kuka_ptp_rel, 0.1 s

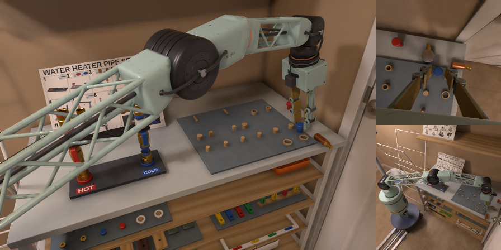R joints 26 71 28 -4 70 -160, 1068 -535 65, 14 -15 -98, -71 -70 0, 47. Torso joints 11. Base. Camera 128 -505 623, 75 35 -55, 40 -92 -4

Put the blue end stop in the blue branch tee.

PTP_REL {A1 0.01, A2 0.07, A3 0.03, A4 0.00, A5 -0.10, A6 0.00}
